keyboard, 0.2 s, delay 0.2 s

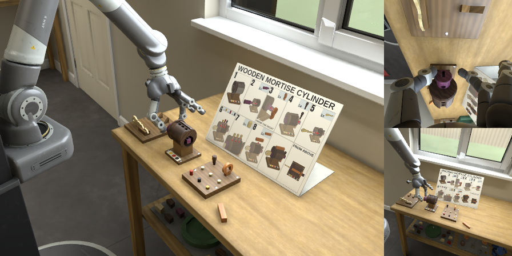R -72 712 1199, 22 96 -19, 80 -6 59, 49, tips 0 -38 175, 30 117 163, 0 34 178, -30 117 163. Camera 1597, 0 52 85, 100 0 0

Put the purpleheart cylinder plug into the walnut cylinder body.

> d12 s7
